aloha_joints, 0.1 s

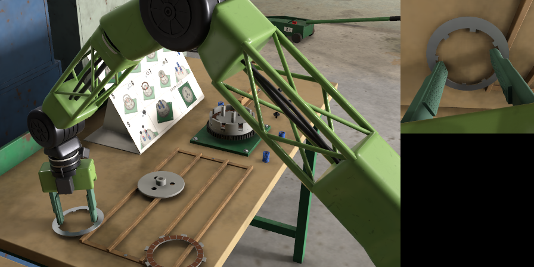R joints -18 49 88 -1 49 55, 895 272 12, -8 -5 -100, -58 -81 9, 65. Torso joints 578. Base. Camera -67 646 765, 71 -53 -47, -60 -80 1
[-0.320, 0.856, 1.528, -0.023, 0.852, 0.965, 0.63, 0.578, 0.000, 0.000, 0.000]

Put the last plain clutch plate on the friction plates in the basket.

[-0.320, 0.856, 1.529, -0.023, 0.851, 0.965, 0.71, 0.578, 0.000, 0.000, 0.000]
